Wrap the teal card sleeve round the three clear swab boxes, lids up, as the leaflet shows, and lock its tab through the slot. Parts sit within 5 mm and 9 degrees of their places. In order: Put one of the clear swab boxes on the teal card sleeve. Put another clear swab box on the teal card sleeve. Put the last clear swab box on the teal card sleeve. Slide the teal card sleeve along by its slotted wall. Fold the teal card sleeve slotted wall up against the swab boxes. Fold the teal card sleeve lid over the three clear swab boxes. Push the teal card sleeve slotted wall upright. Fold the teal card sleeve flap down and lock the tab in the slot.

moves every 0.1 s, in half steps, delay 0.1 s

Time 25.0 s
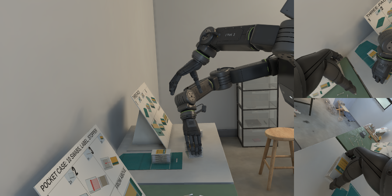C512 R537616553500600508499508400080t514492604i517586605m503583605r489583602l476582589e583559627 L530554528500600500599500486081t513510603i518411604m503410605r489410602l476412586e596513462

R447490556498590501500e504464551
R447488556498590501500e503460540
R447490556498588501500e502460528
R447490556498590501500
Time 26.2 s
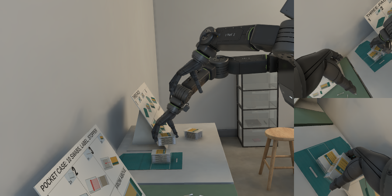C512 R509612579507600500400507496080t514492604i517586605m504583605r489583602l477582589e583546631 L530554528500600500599500486081t513510603i518411604m503410605r489410602l476412586e596513462

R482496522501536502500
R493498512
Rt499520503l500499501
hold
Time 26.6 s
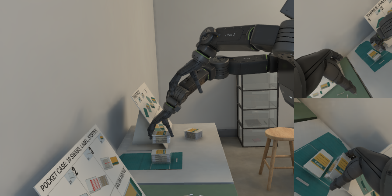C512 R506612582506600499401506511080t514492604i517586605m504583605r489583602l477582589e582546628 L530554528500600500599500486081t513510603i518411604m503410605r489410602l476412586e596513462

hold
R503520505500502500500r500498500l500501500
R500544509500504500500
R500560509
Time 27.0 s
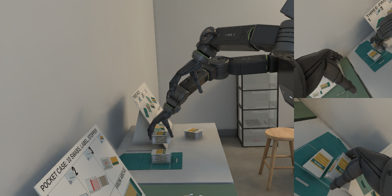C512 R506615582506600499401506512080t514492604i517586605m503584605r489583602l476583588e582548628 L530554528500600500599500486081t513510603i518411604m503410605r489410602l476412586e596513462

R501560506500504500500l500499501
R503550501
R504542498
R503532496l500501500e499520478
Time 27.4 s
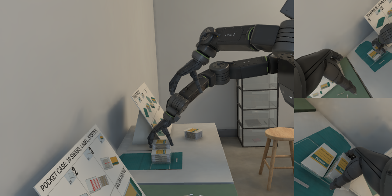C512 R506624583507600499401507514080t514492604i517586605m503584605r489583602l476583588e582554626 L530554528500600500599500486081t513510603i518411604m503410605r489410602l476412586e596513462

R501524497
R502514499
Rl500498501
hold
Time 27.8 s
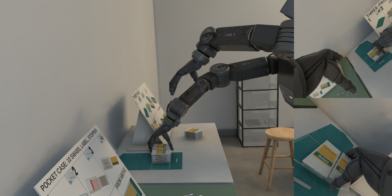C512 R506628582507600499401507514080t514492604i517586605m503584605r489583602l476583588e582556624 L530554528500600500599500486081t513510603i518411604m503410605r489410602l476412586e596513462

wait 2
R503496501
R503494501
R505494497500496500500
R507496497500490500500
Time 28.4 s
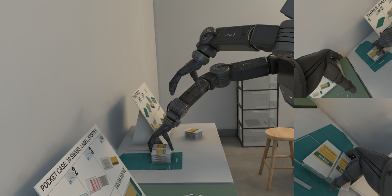C512 R506627582506600499401506513080t514492604i517586605m503584605r489583602l476583589e582555624 L530554528500600500599500486081t513510603i518411604m503410605r489410602l476412586e596513462

R507498497
R504500500
R503502501
hold
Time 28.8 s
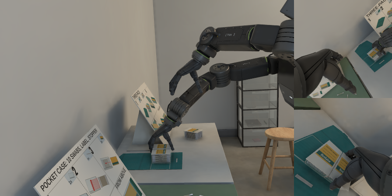C512 R506627581507600500401507510080t514492604i517586605m503584605r489583602l476583589e582555624 L530554528500600500599500486081t513510603i518411604m503410605r489410602l476412586e596513462

hold
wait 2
Rt500509502i500496501m500497500r500499500l500499500
Rt499500500i500499500m500499500r500500501l500501500
Rt500499500i500501500m500501500r500501500
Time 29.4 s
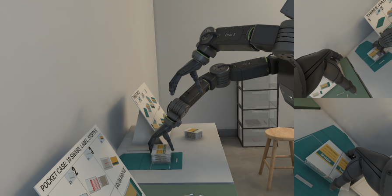C512 R506628581507600500401507510080t514492604i517587605m503584605r489583602l476582589e582556624 L530554528500600500599500486081t513510603i518411604m503410605r489410602l476412586e596513462

Rt500499500i500502500m500502500r500502500l500502499
Ri500502500m500503500r500503500l500502499
Rt500499500i500501500m500503500r500503500l500502499
Rt499494497i500505497m500508498r500509497l501505497
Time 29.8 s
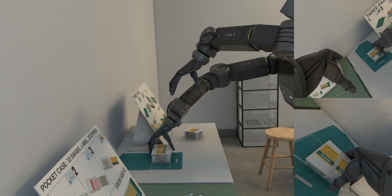C512 R506628581507600500401507510080t514488603i518590604m503587605r489587602l476585587e582556624 L530554528500600500599500486081t513510603i518411604m503410605r489410602l476412586e596513462

Rt499494496i500506496
Ri500506496
Rt500501500i500504498m500502499l499503498
Ri500502498l499503498
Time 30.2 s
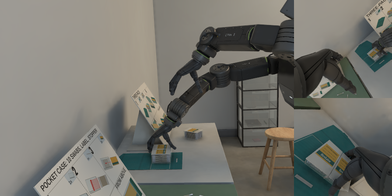C512 R506628581507600500401507510080t513483600i517593602m503594603r489594599l477590585e582556624 L530554528500600500599500486081t513510603i518411604m503410605r489410602l476412586e596513462

Rl499503498
hold
hold
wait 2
R505480502
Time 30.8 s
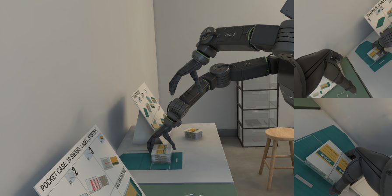C512 R506628581507600500401507510080t513485601i517592603m503594603r489594599l476592583e582556624 L530554528500600500599500486081t513510603i518411604m503410605r489410602l476412586e596513462

R505450502
R523418511
R555398527501502502500e510418577 Le497500504
R592394545e524406608
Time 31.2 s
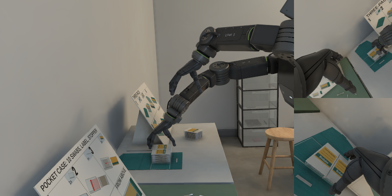C512 R508620582506600500401506510080t513485601i517592603m503594603r489594599l476592583e583548631 L530554528500600500599500486081t513510603i518411604m503410605r489410602l476412586e596513462

R617400560501502502500e540408623
R629410572501502502500e554418625
R629420583501504502500e567432623
R624434599501504502500e580446624
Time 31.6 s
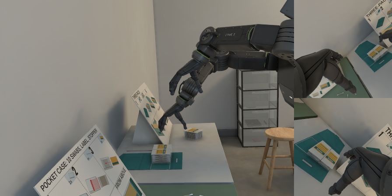C512 R525603592503600500401503511080t513485601i517592603m503594603r489595599l476592583e590534651 L530554528500600500599500486081t513510603i518411604m503410605r489410602l476412586e596513462

R613450615500504500500e594462626
R600466632500504500500e607482624
R588482644500504500500e618500619
R571492637e617510604
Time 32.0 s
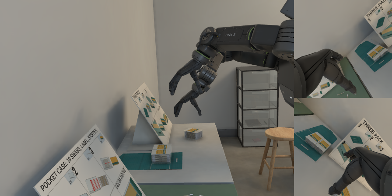C512 R543595611501600500401501513080t513485601i517592603m503594603r489595599l476592583e607529672 L530554528500600500599500486081t513510603i518411604m503410605r489410602l476412586e596513462

R557498617500502500500e604516581
R538498581e576512553
R523500544
hold
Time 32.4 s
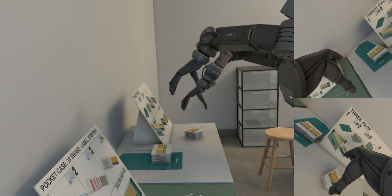C512 R551595629500600500401500514080t513485601i517592603m503594603r489595599l476592583e621531683 L531554529500600500599500486081t513510603i518411604m503410605r489410602l476412586e596513462

hold
hold
hold
hold
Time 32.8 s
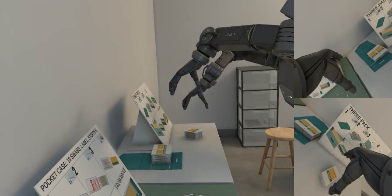C512 R552595630501600500401501514080t513485601i517593603m503594603r489595599l476592583e622531684 L530554529500600500599500486081t513510603i518411604m503410605r489410602l476412586e596513462

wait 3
Ri500502499
R502500499
hold
hold
B501497500
B504487499
B508472498
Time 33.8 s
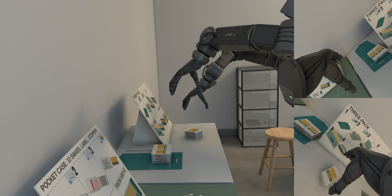C512 R552595630501600500401501514080t513485601i517593603m503594603r489595599l476592583e622531686 L530554529500600500599500486081t513510603i518411604m503410605r489410602l476412586e596513464

R500502509 B511459496
B514449495
B516442495
B517440495
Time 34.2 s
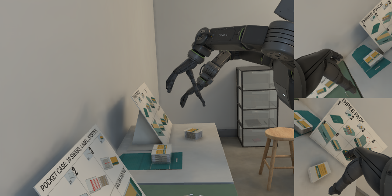C512 R550595651501600500401501516080t513485601i517593603m503594603r489595599l476592583e621532707 L528554550500600500599500485081t513510603i518411604m503410605r489410602l476412586e592513486

R503496496501500502500 B516444495
B514452496
B511462497
R503496492 B507475498
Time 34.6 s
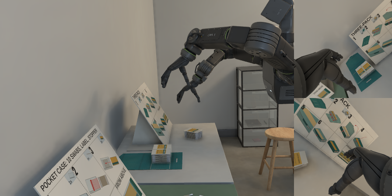C512 R548595675500600500401500517080t513485601i517593603m503594603r489595599l476592583e619531728 L524554575500600500599500483081t513510603i518411604m503410605r489410602l476412586e589513507

Ri500501499
hold
hold
hold
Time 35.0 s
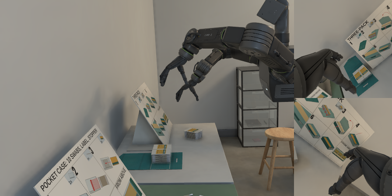C512 R548595679500600500401500517080t513485601i517591603m503594603r489595599l476592583e619531731 L524554578500600500599500483081t513510603i518411604m503410605r489410602l476412586e588513510

hold
Ri501503498
hold
hold
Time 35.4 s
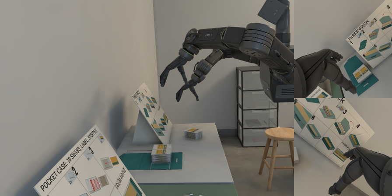C512 R548595679500600500401500517080t513485601i517591603m503594603r489595599l476592583e619532731 L524554579500600500599500483081t513510603i518411604m503410605r489410602l476412586e588513510

Ri500503498
Lt500501500i500498500
Lt500507497i500492496m500495498r500498499
Lt500514493i500488493m500490494r500492496l500496497
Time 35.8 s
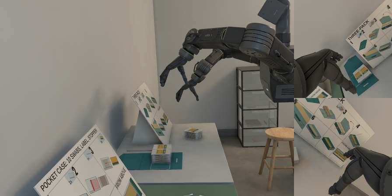C512 R548595679500600500401500517080t513485601i518591604m503594603r489595599l476592583e619532731 L524554578500600500599500483081t513511603i518410604m503410605r489410602l476412586e588513510

Lt499517489i500483489m500483488r500486492l499491493
Lt500514489i500485489m500487491r500485490l498485486
Lt499507493i500489491m500491493l498487488
Lt500503495m500494495r500494495
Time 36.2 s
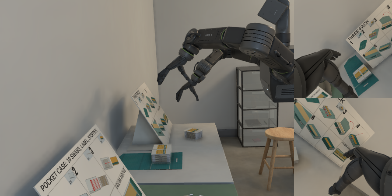C512 R548595679500600500401500517080t513485601i518591604m503594603r489595599l476592583e619532731 L524554578500600500599500483081t512529592i518394595m503394595r489395593l476402578e588513510

Lt500501498i500497496m500496497r500495496
Lt501500500i500501500m500500501r500499499
L509514513500504500500t500495506i500509507m500507506r500507505l501505505
L518534536499510498500t500490509i500512509m500513509r500512509
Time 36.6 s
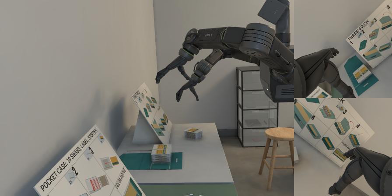C512 R548595679500600500401500517080t513485601i518591604m503594603r489595599l476592583e619532731 L524554578500600500599500483081t513530590i518392591m503390592r489391590l475398574e588513510

L531564567499518498500t500489508i500506505m500509506r500506504l501505505
L542588593499524498500i500505503m500505504r500506503l500503502
L550606609499528498500t500498501i500503502m500500499l500501501e446510561
Ri500503498 L554612616498530496500t500493502i500511504m500504501e438512573
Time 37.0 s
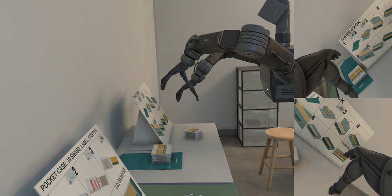C512 R548595679500600500401500517080t513485601i518591603m503594603r489595599l476592583e619531731 L528565589501600499596499473081t513519599i518401599m503401600r489401596l476405581e582514516

L555616618500530496500t500503498i500501500m500502501e436518586
L556616620500532496500t500499501i500499500m500499500
L556616620501532497500t500491503i500503501m500501500
L557616619501532497500t500501500i500498500m500500501
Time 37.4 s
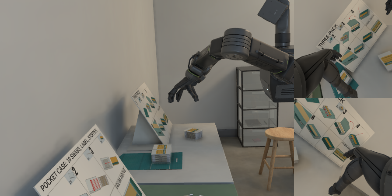C512 R548595679500600500401500517080t513485601i517591604m503594603r489595599l476592583e619532731 L537584609503600497590496457081t513518599i518404600m503402600r489402597l476405580e571518531

L557616617501530497500t500498500i500501500m500502501e445558613
L557614617500530496500t500505498i500496498m500500501e452564618
L551602606501528497500e464566610
L542584588501524497500t500503499m500499500e475560589
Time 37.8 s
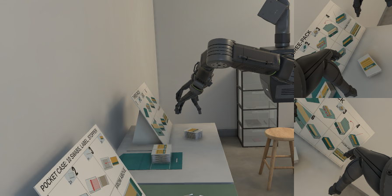C512 R548595679500600500401500517080t513485601i517591604m503594603r489595599l476592583e619531731 L545603628505600495582493442081t513516600i518405600m503403601r489403597l476405581e562528549

L530558559502516499500e487542563
L515530530e494526532
L507512510e497512513
hold
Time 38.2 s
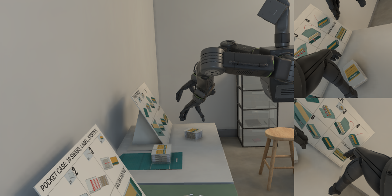C512 R548595679500600500401500517080t513485601i517591604m503594603r489595599l476592583e619532731 L550613638506600495576493435081t513518599i518403600m503403601r489403597l476405581e561533557

hold
hold
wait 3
L503496496
hold
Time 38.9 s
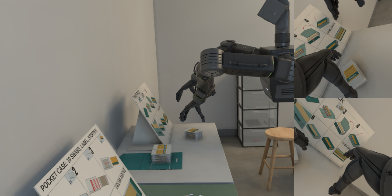C512 R548595679500600500401500517080t513485601i517591603m503594603r489595599l476592583e619531731 L550613638505600496576493435081t513518599i518403600m503403601r489403597l476405581e560533557

hold
hold
L501502497
L499522498
L500546500
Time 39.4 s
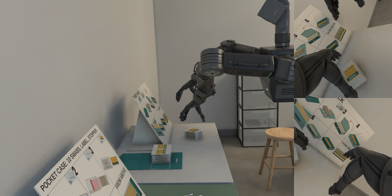C512 R548595679500600500401500517080t513485601i517591603m503594603r489595599l476592583e619531731 L550613638505600496576493435081t513518599i518403600m503403601r489403597l476405581e560534557

L500566500500502500500
L500570500
L499562498e497542513
L501550497
